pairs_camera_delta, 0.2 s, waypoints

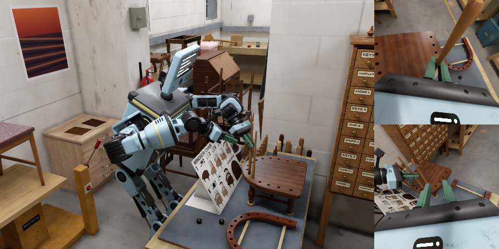R 192 63 1251, 85 36 39, 25 38 -89, 30. L 316 101 1434, 50 81 -30, -78 27 -57, 9. Base. Camera 1755, -2 -92 -39

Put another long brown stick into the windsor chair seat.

L: position x=+0 y=+5 z=+2 grip=-9 | base forward=+0 left=+0 turn_left=+0.0
